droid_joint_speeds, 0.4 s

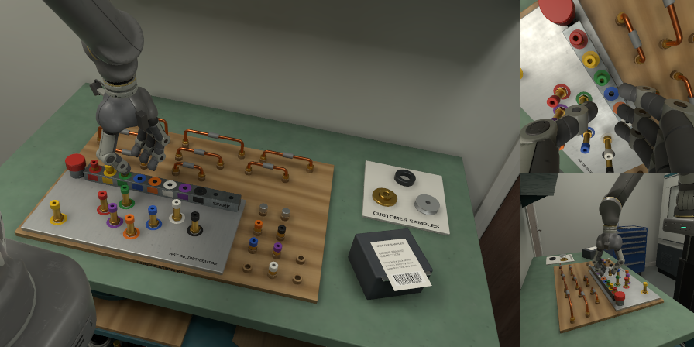R joints -36 43 -31 112 28 37 -1, 565 78 110, 5 -3 -100, 87 -48 6, 25, tips 0 -25 176, 30 23 178, 0 23 178, -30 23 178. Torso joints 926. Base. Camera -120 -318 758, 75 13 -65, 26 -96 9

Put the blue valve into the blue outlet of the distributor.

[0.63, -0.21, 0.27, 0.24, -0.11, -0.25, -0.89, 0.83, 0.000, 0.000, 0.000, 0.000, 0.000, 0.000, 0.000, 0.000, 0.000, 0.000, 0.000, 0.000, 0.000, 0.000, 0.000, 0.000]
